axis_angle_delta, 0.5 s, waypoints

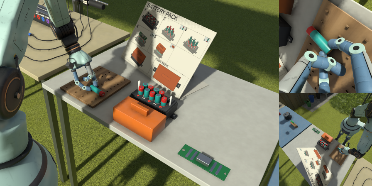R 386 108 35, 0 -58 -81, 0 81 -58, 24, tips 0 28 103, 15 5 145, -16 3 145. Base. Camera -210 -535 662, 66 45 -60, 60 -80 6

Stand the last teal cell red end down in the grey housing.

position: 0.2 -0.4 2.2; rotation: -0.05 -0.42 -0.91 1.4; gripper: 0.9; thumb: 0.0 0.0 0.0; index: -1.8 -0.2 -0.9; middle: 1.6 -0.2 -0.7
base: 0.0 0.0 0.0
